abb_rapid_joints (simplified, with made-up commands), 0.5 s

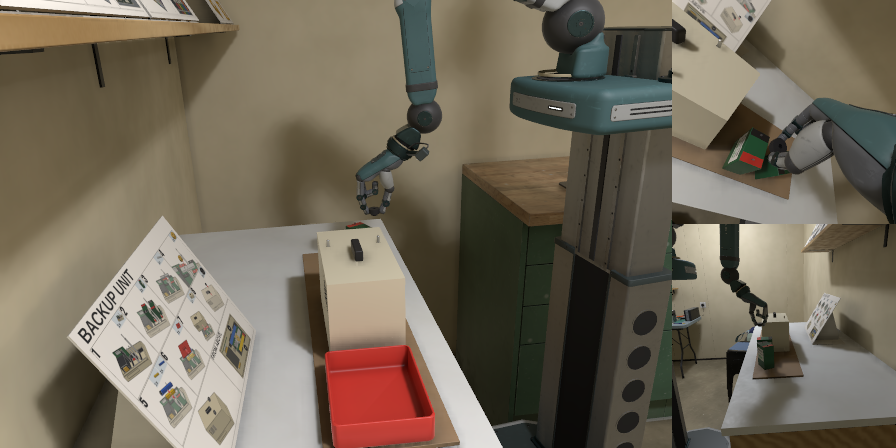R joints 21 51 134 -43 -2, 442 -130 183, -1 -2 -100, 95 -32 0, 9, tips 15 30 124, 16 63 126, 6 44 63. Torso joints 952. Camera 785 1007 587, -20 -92 -35, -97 23 -5
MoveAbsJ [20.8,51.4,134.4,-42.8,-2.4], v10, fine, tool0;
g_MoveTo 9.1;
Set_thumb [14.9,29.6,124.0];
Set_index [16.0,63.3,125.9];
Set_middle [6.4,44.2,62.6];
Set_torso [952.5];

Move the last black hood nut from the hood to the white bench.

MoveAbsJ [37.0,61.5,124.7,-43.7,-2.6], v300, fine, tool0;
g_MoveTo 0.0;
Set_thumb [16.2,43.3,120.2];
Set_index [17.3,47.5,121.0];
Set_middle [6.3,44.3,62.5];
